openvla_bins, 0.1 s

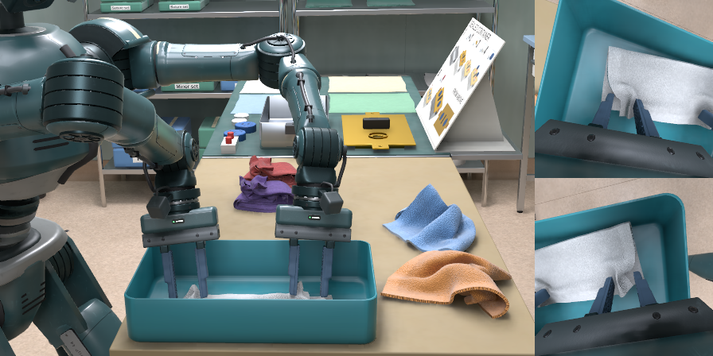R -118 169 1218, 11 99 1, -99 11 0, 34. L 62 164 1220, -6 100 2, -100 -6 -1, 35. Base. Camera 576, -3 -95 -32

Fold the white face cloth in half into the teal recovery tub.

126 128 128 128 128 128 94 130 128 128 128 128 128 92 128 128 128
